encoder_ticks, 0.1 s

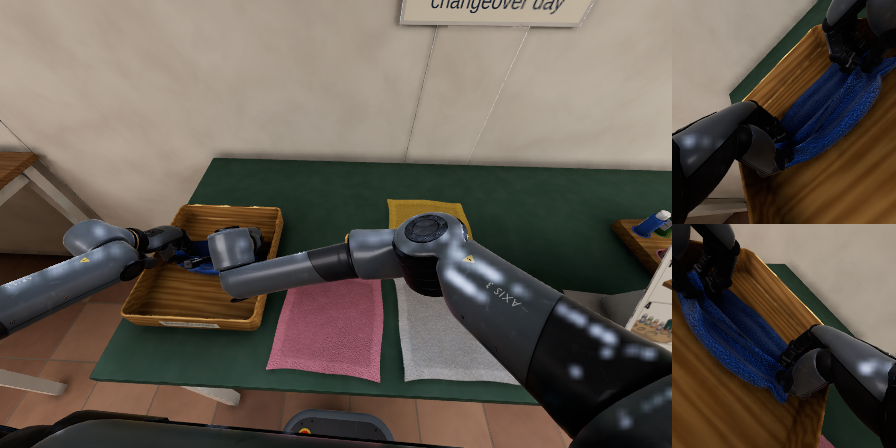R joints 75 -5 -97 69 36 -65 97, 492 261 29, -1 1 -100, 97 23 -1, 0, tips 18 44 120, 25 60 124, 6 61 124, -13 56 121. L joints -12 81 -19 110 58 -30 20, 483 438 29, -2 0 -100, -98 19 2, 3, tips 18 -40 121, 25 -59 125, 6 -59 125, -13 -54 121. Torso joints 698. Base. Head 4 50. Camera 127 5 628, 64 5 -77, 7 -100 0
2897,1994,946,2836,2457,1304,3149,0,18,44,120,25,60,124,6,61,124,-13,56,121,1912,2971,1834,3304,2703,1704,2276,3,18,-40,121,25,-59,125,6,-59,125,-13,-54,121,698,0,0,2048,2095,2617

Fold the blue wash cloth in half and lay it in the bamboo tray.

2902,1998,954,2844,2461,1298,3145,0,21,65,109,24,44,118,6,51,120,-14,55,121,1909,2980,1841,3310,2711,1701,2277,0,21,-65,109,23,-40,116,6,-48,120,-13,-52,120,698,0,0,2048,2096,2617
